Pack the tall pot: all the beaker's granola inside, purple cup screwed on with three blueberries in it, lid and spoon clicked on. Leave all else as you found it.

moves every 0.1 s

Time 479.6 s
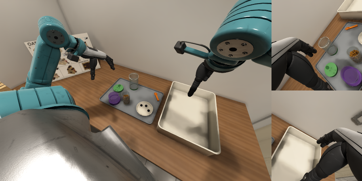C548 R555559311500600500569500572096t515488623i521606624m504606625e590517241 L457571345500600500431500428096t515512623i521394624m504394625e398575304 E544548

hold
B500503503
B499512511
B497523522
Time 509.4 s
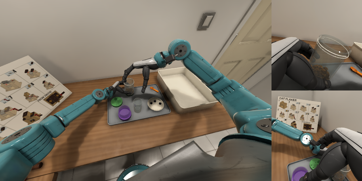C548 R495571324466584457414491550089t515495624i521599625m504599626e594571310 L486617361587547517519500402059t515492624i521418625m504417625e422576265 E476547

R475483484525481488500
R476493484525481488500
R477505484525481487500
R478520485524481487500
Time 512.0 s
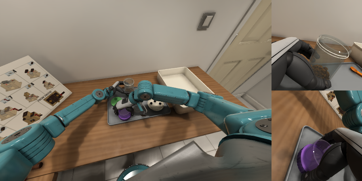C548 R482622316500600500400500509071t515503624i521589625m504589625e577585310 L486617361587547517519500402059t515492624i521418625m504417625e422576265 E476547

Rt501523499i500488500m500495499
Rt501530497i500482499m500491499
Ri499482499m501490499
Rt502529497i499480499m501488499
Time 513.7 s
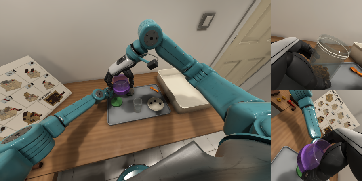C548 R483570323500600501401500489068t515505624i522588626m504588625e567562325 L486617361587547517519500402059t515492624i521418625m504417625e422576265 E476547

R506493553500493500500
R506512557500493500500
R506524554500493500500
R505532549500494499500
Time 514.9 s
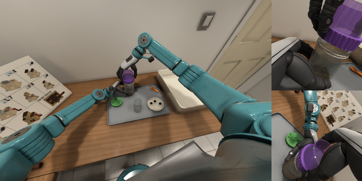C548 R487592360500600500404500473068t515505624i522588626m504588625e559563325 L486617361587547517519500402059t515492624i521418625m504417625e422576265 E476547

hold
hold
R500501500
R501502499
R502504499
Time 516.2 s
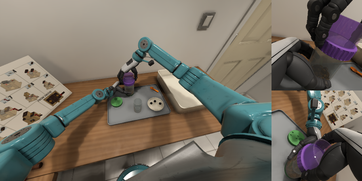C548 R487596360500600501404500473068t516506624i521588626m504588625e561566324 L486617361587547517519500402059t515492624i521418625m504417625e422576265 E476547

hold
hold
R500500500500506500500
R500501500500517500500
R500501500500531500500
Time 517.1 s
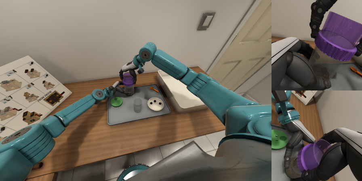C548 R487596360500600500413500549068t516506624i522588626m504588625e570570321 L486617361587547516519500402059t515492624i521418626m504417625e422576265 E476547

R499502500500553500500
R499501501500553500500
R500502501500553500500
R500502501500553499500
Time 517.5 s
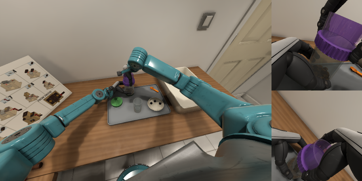C548 R487596360499600500470500595068t515505624i522588626m504588625e561574320 L486617361587547516519500402059t515492624i521418626m504417625e422576265 E476547

R500502501499554499500
R498502499499553499500
R498502498499552499500
R500502499499553499500
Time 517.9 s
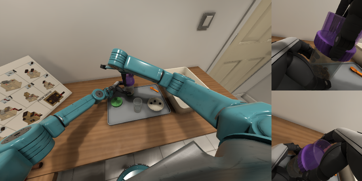C548 R486597360499600500543500590068t514506624i522588626m504589625e545565324 L485616361587547516519500402059t515492624i521419626m504418625e422576265 E476547

R504502501499555499500
R502501501499554499500
R501500501499548500500
R501500500500541500500
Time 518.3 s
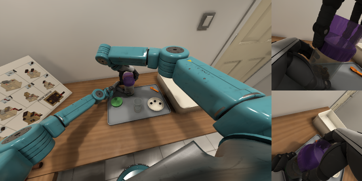C548 R487597361500600500593500536068t515506624i522588626m504589625e530543325 L486617361587547516519500402059t515492624i521419626m504418625e422576265 E476547

R501500500500526500500
R500500500500511500500
hold
hold
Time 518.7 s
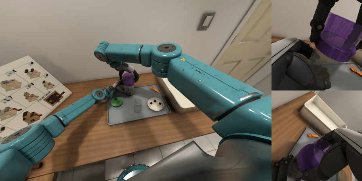C548 R487597361500600500599500513068t515506624i522588626m504588625e524541323 L486617361587547516519500402059t515492624i521419626m504418625e422576265 E476547

R500500500500499500500t503525498i498483499m500490499e500494500
R500500500500498500500t501511500i499493500m500496500e499492501
Rt499500500i500501500m500501500
Rt499499500
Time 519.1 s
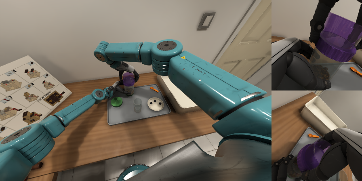C548 R487597361500600500599500515070t516504624i521589625m504589625e524539323 L486616361587547516519500402059t515492624i521419626m504418625e422576265 E476547

Rt499499500i500502500m500502500
R500500500500499500500t500499500i500502500m500502500
R500500500500497500500t500496500i500504500m500505500
R500500500500492500500t500492500i500507500m500507500
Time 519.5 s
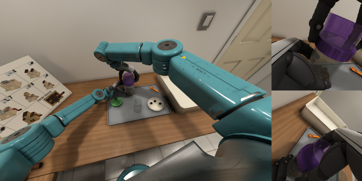C548 R487597361500600500599500516076t515502624i522592626m504592625e524539323 L486616361587547517519500402059t515492624i521419626m504418625e422576265 E476547

R500500500500480500500t500494500i500505500m500505500e514491506
R500500500500468500500
R501501500500457500500
R501501500500449500500t500501500
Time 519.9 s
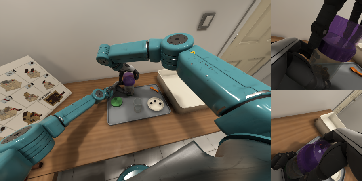C548 R487597361500600500583500556087t515496624i522597626m504597625e534535326 L486617361587547517519500402059t515492624i521419626m504418625e422576265 E476547

R500500500500445500500
R499500500500445501500
R500500499499445501500i499500500e549492502
R500500499499445500500
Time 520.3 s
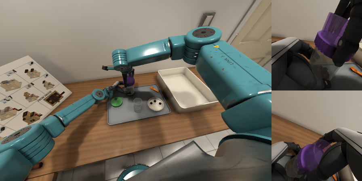C548 R487597361500600500517500598086t515497624i521597625m504597625e554531329 L486617361587547517519500402059t515492624i521419626m504418625e422576265 E476547

R500500499500444500500e547497496
R500501499500445500500
R500500500500450501500
R500500500499455501500
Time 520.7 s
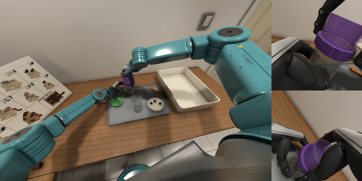C548 R487597360500600500443500582086t515497624i521597625m504597625e571531327 L486617361587547517519500402059t515492624i521419626m504418625e422576265 E476547

R500500500499458500500
R500500501500461500500
R500500501500463500500 Lt503468495
R499500501500462500500t500505500i500495500m500495500e497522502
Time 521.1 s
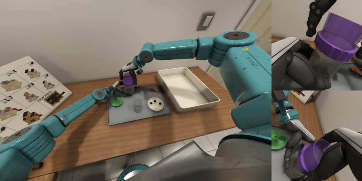C548 R487597360500600500407501537086t515497624i521597625m504597625e575534326 L486617361587547517519500402059t515492624i521418626m504418625e422576265 E476547

R499500500500459500500e490532503
R500501499500458501500t500505500i500496500m500495500
R501500499500466501500t499505500i500496500m500495500
R500500499500477500500t499505500i500496500m500495500
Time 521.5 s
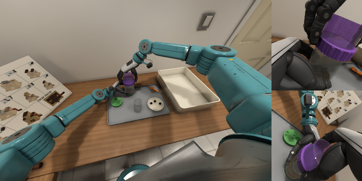C548 R487597360500600499401500483074t516502624i521591626m504591625e569544328 L486617361587547517519500402059t516492624i521418626m504418625e422576265 E476547

R499500499500488500500t499499500i500496500m500495500
Rt499500500i501500500m501500500
Rt500511500i500495500m500498500
Rt500523499i500489500m500495499
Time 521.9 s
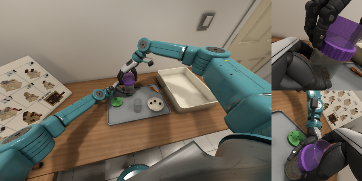C548 R487597360500600499404499473071t516503624i521589625m504589625e566545328 L486617361587547517519500402059t516492624i521418626m504418625e422576265 E476547

R500500501t501531497i499482499m500491499
hold
Rt500530497i499481499m500488499 Lt501468495
R500500500500509500500
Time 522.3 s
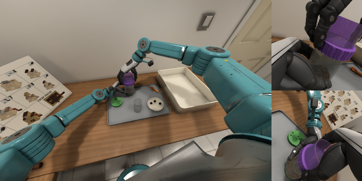C548 R487597360500600499403500474068t516505624i521587626m504588625e566545328 L486617361587547517519500402059t516492624i521418626m504418625e422576265 E476547

R500500500500521500500
R500501501501531500500
R500501501501537499500
R500501501500540500500
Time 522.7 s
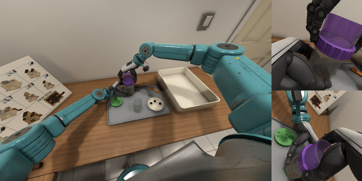C548 R487597360501600500402501520068t515505624i521587626m503588625e574542327 L486617361587547516519500402059t516492624i521418626m504418625e422576265 E476547

R500501501499541500500
R500501501499540500500 Lt500469495
R500501501500542500500
R500501501500546500500
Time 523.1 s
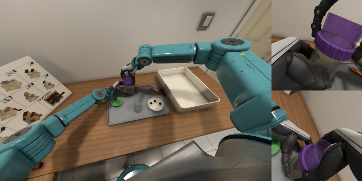C548 R487597360500600500430500572068t515505624i521587626m503588625e575538326 L486617361587547516519500402059t516492624i521418626m504418625e422576265 E476547

R500501502500550500500
R500501502500553500500
R500501501500555500500e457501507
R501501501500556500500
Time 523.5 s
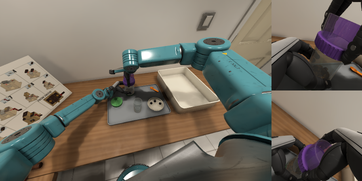C548 R487597361499600500500500600068t515505624i521587626m503588625e562538329 L486616360587547516519500402059t516492624i521418626m504418625e422576265 E476547

R501501501500555500500
R501501501499555500500t502531497m501489499e450505498
R501501500499555499500e449495494
R501501499499555499500e447485491
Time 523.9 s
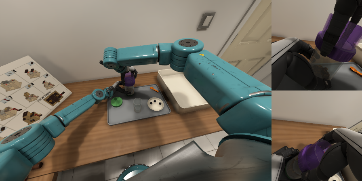C548 R487597361500600500572500570068t515505625i521587626m504588625e542539328 L486617361587547516519500402059t515492624i522418626m504418625e422576265 E476547

R501501499500554499500e451489488
R501500500500547500500
R500500500500537501500
R501501500500521501500
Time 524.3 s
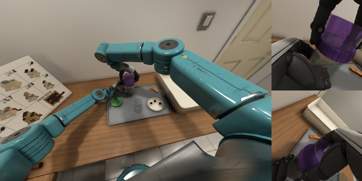C548 R487597361500600500599500515068t516505625i521587626m504588625e525538323 L486616360587547516519500402059t515492624i522419626m504418625e422576265 E476547

hold
hold
R500500501500499500500
Rt502529497i499482499m500489499
